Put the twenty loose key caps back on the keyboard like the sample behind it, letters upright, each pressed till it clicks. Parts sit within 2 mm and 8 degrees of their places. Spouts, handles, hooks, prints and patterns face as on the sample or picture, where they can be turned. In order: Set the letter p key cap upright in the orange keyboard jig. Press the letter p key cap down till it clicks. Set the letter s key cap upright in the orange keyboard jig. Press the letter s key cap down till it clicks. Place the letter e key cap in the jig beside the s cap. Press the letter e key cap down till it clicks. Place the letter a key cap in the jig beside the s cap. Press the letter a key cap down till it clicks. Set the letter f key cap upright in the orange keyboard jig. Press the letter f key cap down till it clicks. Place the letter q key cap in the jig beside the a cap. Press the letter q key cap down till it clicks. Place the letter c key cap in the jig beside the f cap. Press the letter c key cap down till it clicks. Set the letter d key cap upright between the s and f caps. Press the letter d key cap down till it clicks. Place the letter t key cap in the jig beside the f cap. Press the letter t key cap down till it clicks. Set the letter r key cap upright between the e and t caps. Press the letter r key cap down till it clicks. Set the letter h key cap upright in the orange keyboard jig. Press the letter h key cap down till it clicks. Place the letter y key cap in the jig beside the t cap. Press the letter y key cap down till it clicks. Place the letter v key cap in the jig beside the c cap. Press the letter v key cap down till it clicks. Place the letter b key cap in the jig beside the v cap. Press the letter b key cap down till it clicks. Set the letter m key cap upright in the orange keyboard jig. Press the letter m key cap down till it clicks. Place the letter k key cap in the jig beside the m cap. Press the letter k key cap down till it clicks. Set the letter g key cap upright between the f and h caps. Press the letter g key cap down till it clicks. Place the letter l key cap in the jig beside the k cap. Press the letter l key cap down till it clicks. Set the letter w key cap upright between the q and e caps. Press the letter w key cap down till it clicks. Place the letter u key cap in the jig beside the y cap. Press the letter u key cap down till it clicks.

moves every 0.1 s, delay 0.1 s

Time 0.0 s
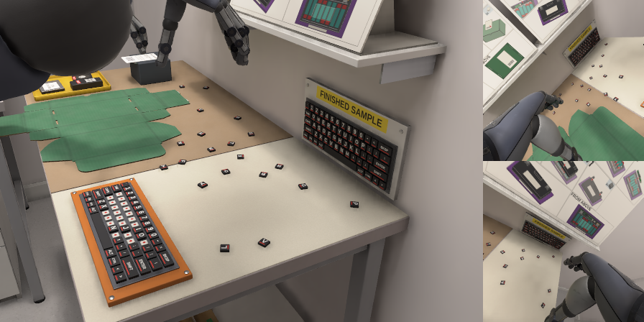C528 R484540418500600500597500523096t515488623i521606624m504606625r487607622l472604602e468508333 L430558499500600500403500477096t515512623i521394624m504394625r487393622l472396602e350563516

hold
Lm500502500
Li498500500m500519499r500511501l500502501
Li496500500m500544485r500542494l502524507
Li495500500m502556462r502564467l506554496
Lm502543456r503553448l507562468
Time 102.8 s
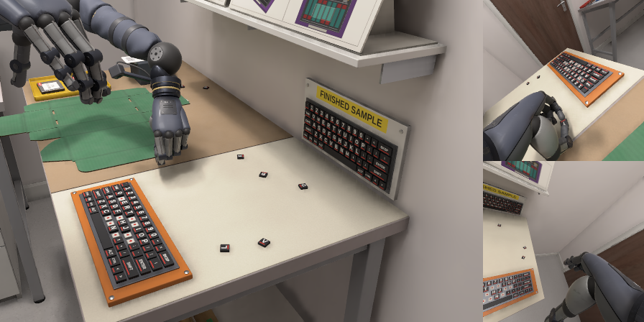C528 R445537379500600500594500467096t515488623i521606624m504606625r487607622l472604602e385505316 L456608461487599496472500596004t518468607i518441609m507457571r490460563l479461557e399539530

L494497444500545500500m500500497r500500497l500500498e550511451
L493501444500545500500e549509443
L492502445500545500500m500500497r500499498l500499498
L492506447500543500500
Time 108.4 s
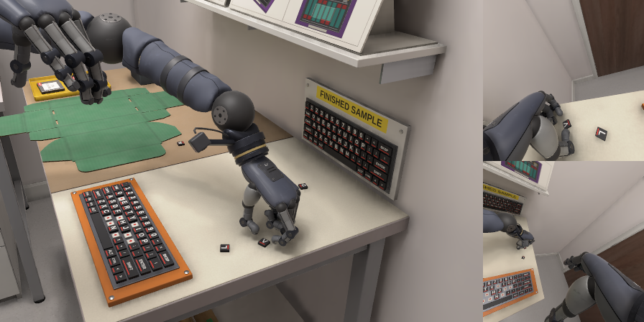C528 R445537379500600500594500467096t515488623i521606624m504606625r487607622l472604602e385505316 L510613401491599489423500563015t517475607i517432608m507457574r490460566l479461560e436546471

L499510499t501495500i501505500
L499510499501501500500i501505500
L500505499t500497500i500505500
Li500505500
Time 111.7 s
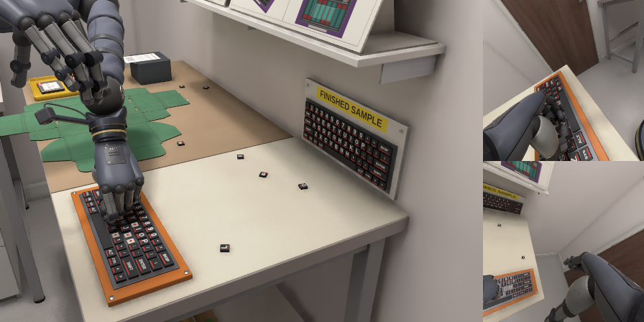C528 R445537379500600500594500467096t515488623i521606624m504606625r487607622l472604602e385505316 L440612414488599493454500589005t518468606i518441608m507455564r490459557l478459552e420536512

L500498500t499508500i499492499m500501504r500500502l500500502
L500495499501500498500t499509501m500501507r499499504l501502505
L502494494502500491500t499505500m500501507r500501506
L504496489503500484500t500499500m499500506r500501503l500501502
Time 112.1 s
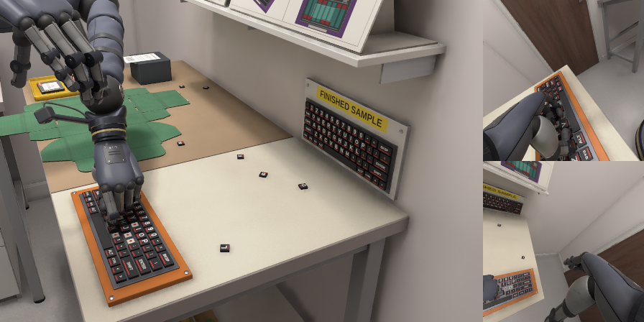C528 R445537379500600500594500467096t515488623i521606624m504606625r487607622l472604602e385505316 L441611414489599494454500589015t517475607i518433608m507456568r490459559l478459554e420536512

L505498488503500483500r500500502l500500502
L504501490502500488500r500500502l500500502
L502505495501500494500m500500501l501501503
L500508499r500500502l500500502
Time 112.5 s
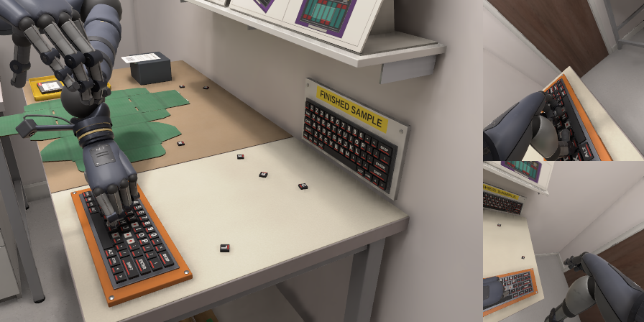C528 R445537379500600500594500467096t515488623i521606624m504606625r487607622l472604602e385505316 L443610409509600498454506589016t517475607i517431607m506457574r490459563l478460557e422539509

L500509501500500499500r500500502l500500501
L500512501
hold
L501510500
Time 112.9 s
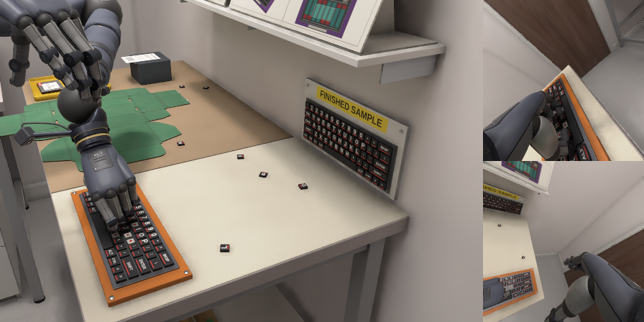C528 R444537379500600500594500467096t515488623i521606624m504606625r487607622l472604602e385505316 L443612409512599498454507589014t516474604i517431607m506457574r490459566l478461559e422541508

Li500501501
hold
L501509500t502501503
L501505500
L501500501t502502503
L501493500t502502504
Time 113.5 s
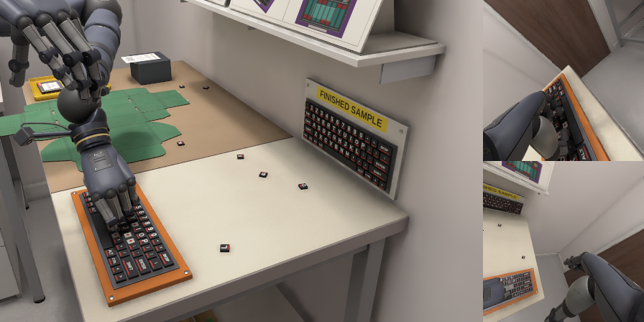C528 R444537379500600500594500467096t515488623i521606624m504606625r487607622l472604602e385505316 L443612409511599498454507589014t516474605i517432608m506457574r490460566l478461559e422541508

L502486501500498500500e500490501
L508484505502492502500t500500501
L516488512504484505500t499499499
L529492520503472506500t499499498
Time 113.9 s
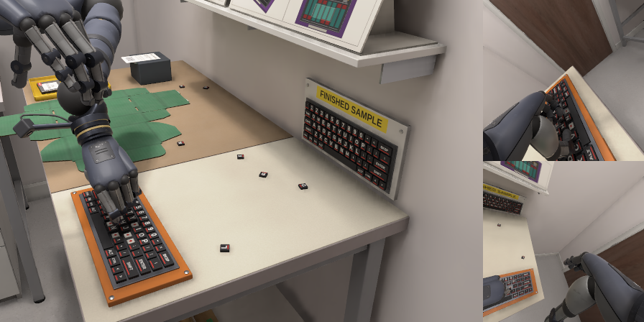C528 R445537379500600500594500467096t515488623i521606624m504606625r487607622l472604602e385505316 L445608410510599500450505586016t518475609i517432608m506457574r490460566l478461559e422537508

L541495528499462504500
L547497533497456503500e497502504
L549499536496453502500e500500500
L549499535496452501500
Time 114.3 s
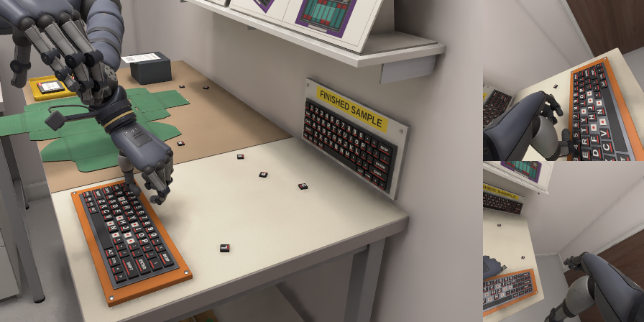C528 R445537379500600500594500467096t515488623i521606624m504606625r487607622l472604602e385505316 L460605421501600503414500551015t517474607i517432608m506457574r490460566l478461559e421537510

L548500535496452500500
L548501535496452499500
L548501535496452499500e511504483
L548502535496453498500e514503477
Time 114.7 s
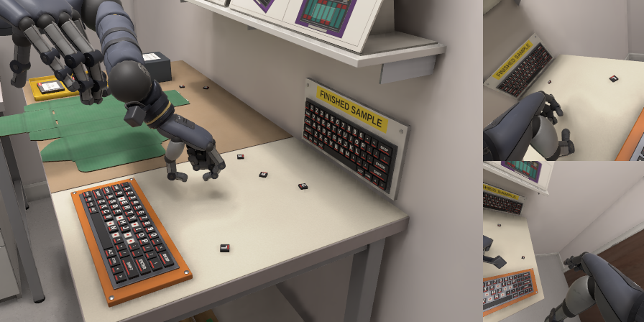C528 R445537379500600500594500467096t515488623i521606624m504606625r487607622l472604602e385504315 L478605434500600497400500492015t517474607i517432608m506457574r490460566l478461559e423539507

L548504534496453497500e515504473
L546511532497454497500
L543517530498457497500
L534519523499466497500
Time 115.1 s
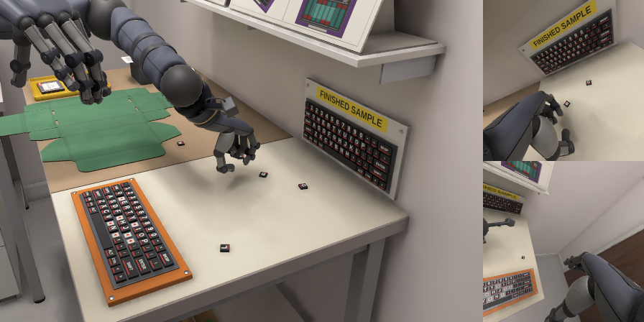C528 R445537379500600500594500467096t515488623i521606624m504606625r487607622l472604602e385505316 L498606449507599492429500430015t517474607i517432608m506457574r490460566l478461559e429541496

L523515515500477497500
L511508507500488498500
hold
hold
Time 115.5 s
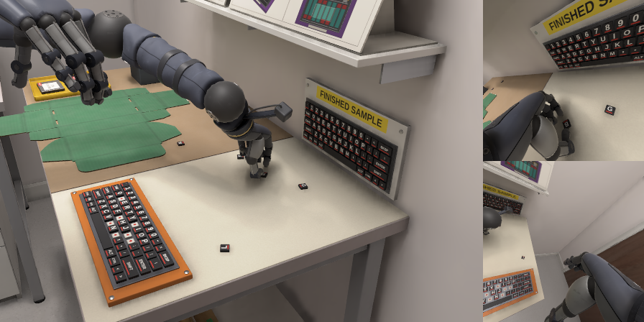C528 R445537379500600500594500467096t515488623i521606624m504606625r487607622l472604602e385505316 L511613458513599495466500406015t517474607i517432608m506457574r490459566l478461559e433547484

hold
L500506501501501500500t500496500i500505500
L500511501501502501500t500495500
L500510501i500505500
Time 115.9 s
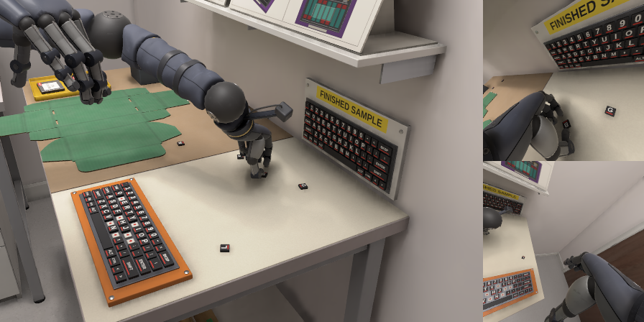C528 R445537379500600500594500467096t515488623i521606624m504606625r487607622l472604602e385505316 L511614458514599496466500406014t517474607i517433608m506457574r490460566l478461559e433547484

L500505500i501506500
L500502499t500498500i501506500
Li501506500
Lt500497500i500505500
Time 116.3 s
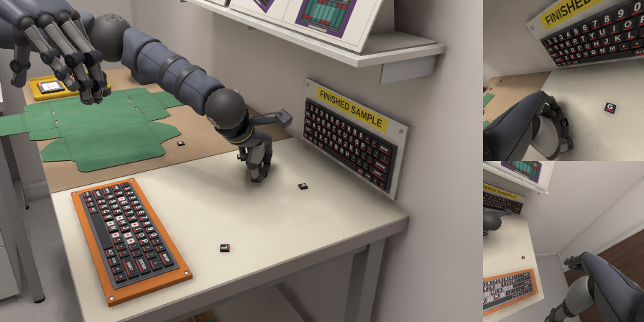C528 R445537379500600500594500467096t515488623i521606624m504606625r487607622l472604602e385505316 L511617459513599496465500406006t517469607i518440608m506457574r490459566l478461559e433548483

L500501500t500500499i500501499
L500497500t501498498i501503498m500500498r500500497l501500498
L499491499500501500500i501503497m500500497
L495481497500508500500t501496498i501505498m500500497l501500497
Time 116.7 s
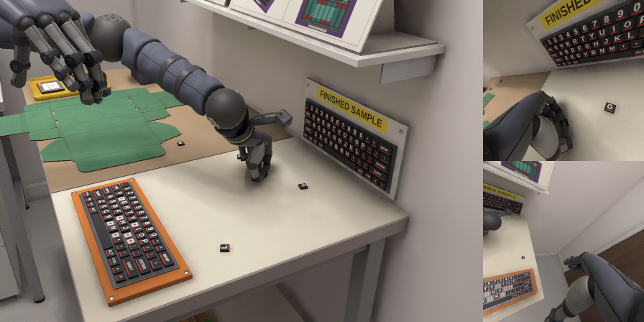C528 R445537379500600500594500467096t515488623i521606624m504606625r487607622l472604602e385505316 L511616459513599496465500406005t517469607i518442608m506457574r490460566l478461559e433548483

L489475494500517500500m500500497r500500497e495483525
L482476489500529500500m500500497l500500498e488483537
L476483484499540500500t499497498m500500497r500500497l500500498e482486544
L472492481499547500500e478489545
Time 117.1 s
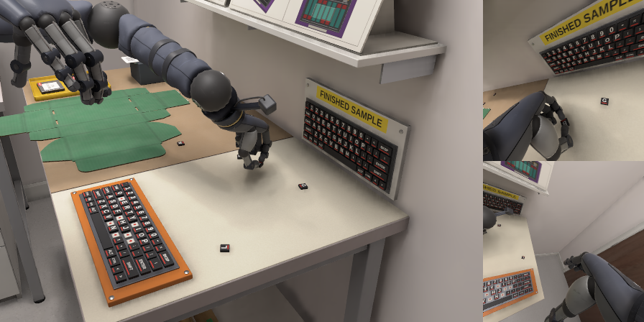C528 R445537379500600500594500467096t515488623i521606624m504606625r487607622l472604602e385504315 L508608456512599494449501414003t519468606i519441609m506457570r490460562l479461556e430542493

L471497480500549501500m500500497r500500497l500499498
L470499478500550501500
L470500478499550501500
L470500478499550500500m500499498r499499499l500499499
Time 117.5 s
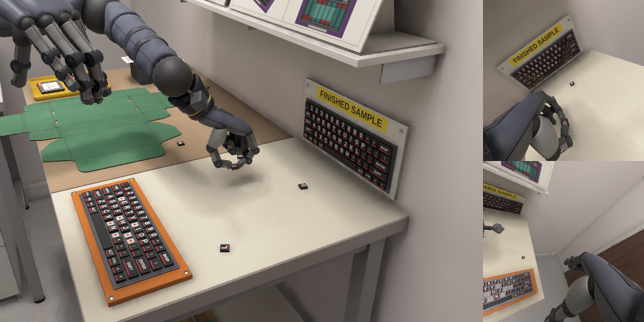C528 R445537379500600500594500467096t515488623i521606624m504606625r487607622l472604602e385505316 L495605447503599488404500473003t518467607i519441609m506456566r490460559l479460554e421539510

L471500479499549500500e487494516
L473500480499546500500e494489508
L477500481499542501500r500499499l500500499
L478500481499541501500
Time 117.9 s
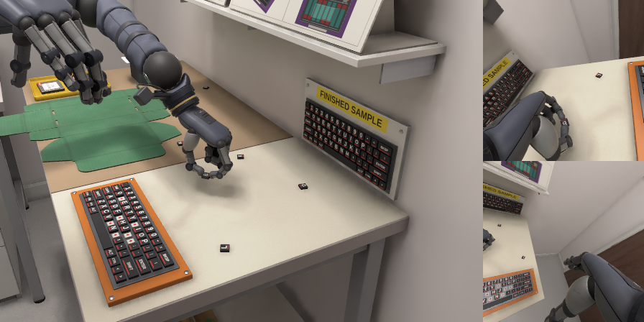C528 R445537379500600500594500467096t515488623i521606624m504606625r487607622l472604602e385505316 L482605438494599489409500543004t518467607i519441609m506456564r490459558l478459553e416537516

L477500481499540500500
L476500482499541500500
L473500481500544501500
L471500478500548500500
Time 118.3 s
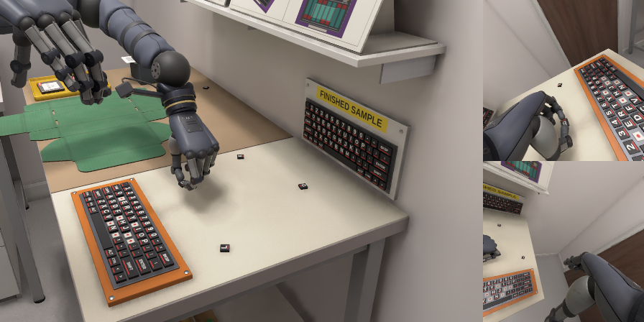C528 R445537379500600500594500467096t515488623i521606624m504606625r487607622l472604602e385505316 L472605430488599493449499586004t518467607i519441609m506456564r490458557l478459552e418538514

L469500476500550500500e519510472
L469500477500550500500e521507467
L469501477500550501500e522506461
L468502478500550501500e521505458
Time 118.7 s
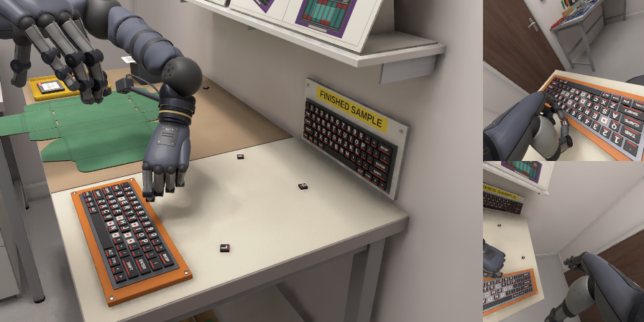C528 R445537379500600500594500467096t515488623i521606624m504606625r487607622l472604602e385505316 L459605421487599503517499599004t518467607i519441609m506456564r490458557l478459552e425542504

L469506479499549500500e518506457
L471510481500545500500e515507457
L477511485500535500500
L485508490500524500500
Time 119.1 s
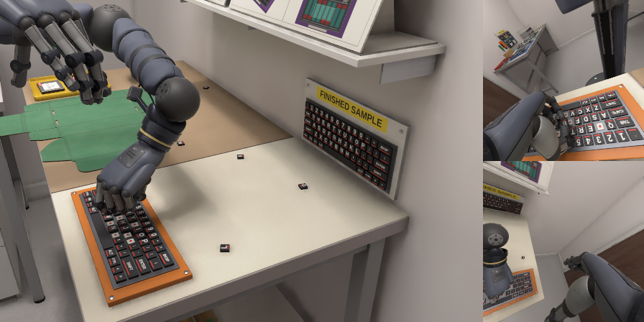C528 R445537379500600500594500467096t515488623i521606624m504606625r487607622l472604602e385504316 L446608413491599511577500564004t518467607i519441609m506456564r490458557l478459552e433545486

L493504496500512500500
L497502499
hold
L500500500
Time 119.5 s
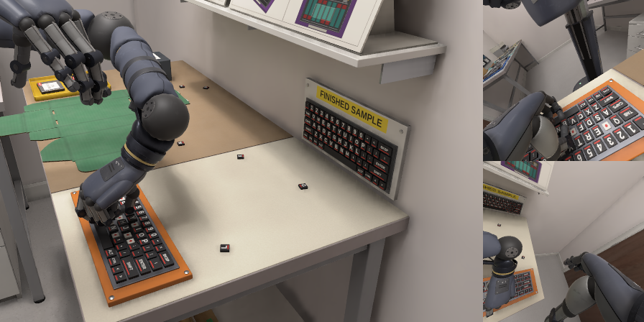C528 R445537379500600500594500467096t515488623i521606624m504606625r487607622l472604602e385505316 L442610410494599513589500545004t518467607i519441609m506456564r490458557l478459552e434546479

Lt500499499i501505497
L500502499500499500500i500502499
L500504499500498501500t500501500i500499500
L500505499t500502500i500497500
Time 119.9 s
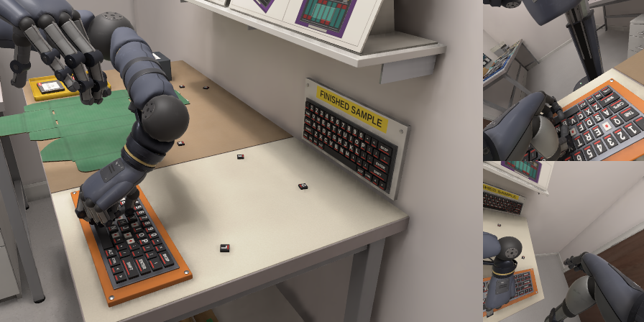C528 R445537379500600500594500467096t515488623i521606624m504606625r487607622l472604602e385505316 L442610410494599513589500545004t518468607i519441609m506456564r490458557l478459552e434547479

L501503499t500504500i500496500
L500502500t500506501i499492500m500500502r500500501l500500501
L500500500t499506500i498491500m500501505r500502503
L500497500i498492499m500500506r500501506l501502506
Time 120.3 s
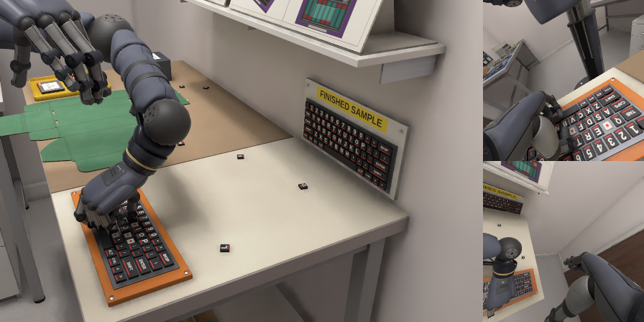C528 R445537379500600500594500467096t515488623i521606624m504606625r487607622l472604602e385505316 L442612409493599512589501547009t518471606i519438608m506456565r490458557l478459552e434547479

L499495500498500499500t499503500i498495499m500500506r500501505
L493494498491500498500t499500500i500500499m500500505r500500504l500500503
L488496496484500497500t500499500i500502500r500500502l500500502
L487498496484500497500r500500502l500500502
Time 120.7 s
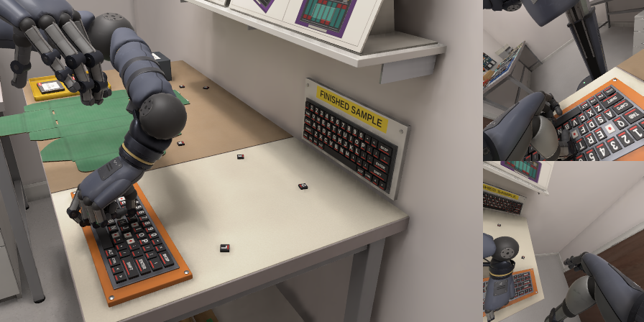C528 R445537378500600500594500467096t515488623i521606624m504606625r487607622l472604602e385505316 L440610408495600504589503546017t517475607i517430607m506456573r490460564l478460557e434547482

L491501497488499498500m500500501r500500502e493502519
L496505498493499499500
L499509499
L500510500
